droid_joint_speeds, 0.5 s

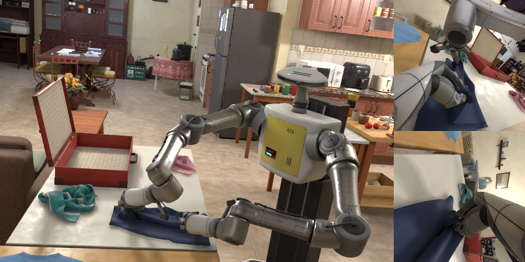R joints 88 14 -91 42 -131 98 -121, 747 -134 48, -25 -64 -73, 90 -43 7, 2, tips 17 44 133, 25 62 135, 6 62 135, -11 59 131. L joints 45 52 -53 106 114 -30 24, 585 36 67, -44 -80 -41, -88 48 0, 9, tips 16 -38 135, 25 -63 135, 7 -63 135, -12 -63 132. Torso joints 630. Base. Camera 1338 996 762, -58 -76 -29, -81 57 11

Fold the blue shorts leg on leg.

[0.00, -0.01, 0.00, -0.02, 0.00, 0.00, -0.01, 0.81, -0.003, -0.022, 0.002, 0.000, 0.017, 0.002, -0.001, 0.016, 0.001, 0.000, 0.014, 0.000, -0.01, 0.00, 0.01, -0.01, 0.01, -0.01, -0.01, 0.84, -0.002, 0.010, -0.002, 0.000, -0.009, 0.000, 0.000, -0.010, 0.000, 0.000, -0.013, 0.000, 0.000, 0.000, 0.000, 0.000]
